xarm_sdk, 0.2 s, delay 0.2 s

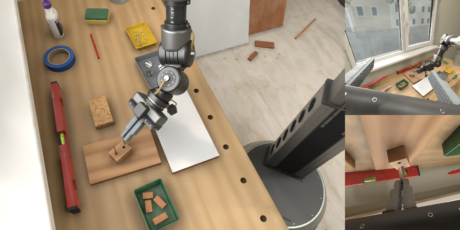R 379 -649 985, 73 -36 -58, 45 90 0, 5. L 382 24 1454, 18 -98 -7, -95 -16 -27, 110. Camera 656 -409 1710, -47 -17 -86, -40 92 3
right.set_servo_cartesian([379.2, -648.6, 985.2, 179.8, 54.7, 153.4])
right.set_gripper_position(36)
left.set_servo_cartesian([381.7, 24.0, 1453.5, -104.6, -73.6, -155.3])
left.set_gripper_position(850)

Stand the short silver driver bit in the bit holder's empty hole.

right.set_servo_cartesian([383.8, -650.7, 976.6, 179.8, 54.8, 153.4])
right.set_gripper_position(2)
left.set_servo_cartesian([382.0, 24.7, 1453.4, -104.5, -73.6, -155.4])
